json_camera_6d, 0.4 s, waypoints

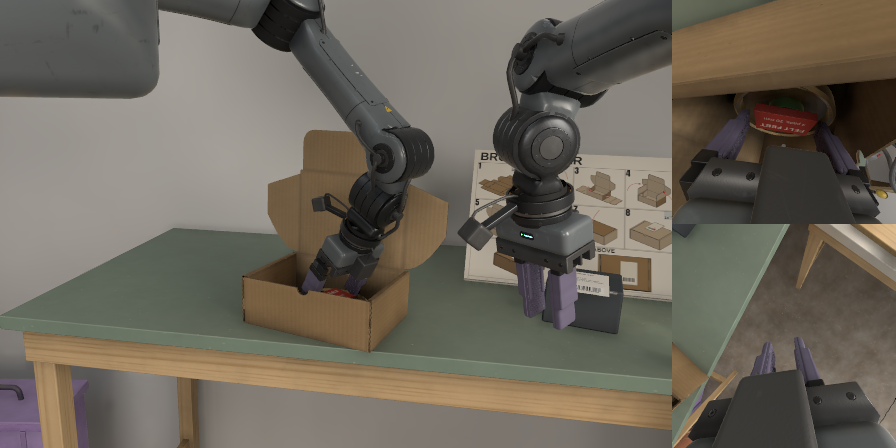R 251 101 644, 21 91 36, 54 20 -82, 30. L -9 118 932, -35 75 56, -75 14 -65, 92. Base. Camera 376, 2 -97 -23
{"right": {"position": [0.251, 0.101, 0.644], "rotation": [0.817, -0.369, 0.444, 0.537, 0.204, -0.819], "gripper": 0.030}, "left": {"position": [-0.009, 0.118, 0.932], "rotation": [0.563, 0.646, -0.516, -0.751, 0.138, -0.646], "gripper": 0.092}, "base": [0.000, 0.000, 0.000]}

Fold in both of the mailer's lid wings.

{"right": {"position": [0.251, 0.101, 0.644], "rotation": [0.817, -0.369, 0.444, 0.537, 0.204, -0.819], "gripper": 0.030}, "left": {"position": [-0.007, 0.036, 0.913], "rotation": [0.562, 0.646, -0.516, -0.751, 0.138, -0.646], "gripper": 0.092}, "base": [0.000, 0.000, 0.000]}
